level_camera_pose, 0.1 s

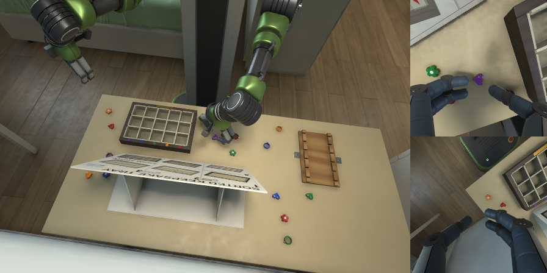R -377 556 521, 0 100 0, 77 0 -63, 22, tips 0 -20 146, 12 19 146, -12 19 146. L 61 706 393, 0 100 0, -78 0 63, 31, tips 0 24 128, 12 -24 130, -12 -24 130. Base. Camera 730, 3 88 48, 100 -3 0
R406639380500600500577500437022t500500500i500500500m500500500 L515677348500600500422500563031t500500500i500500500m500500500 B500500500

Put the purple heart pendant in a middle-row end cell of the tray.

R406639380500600501577500437022t500501500 L515677348500600500422500563026t500495498i500504499m500503499
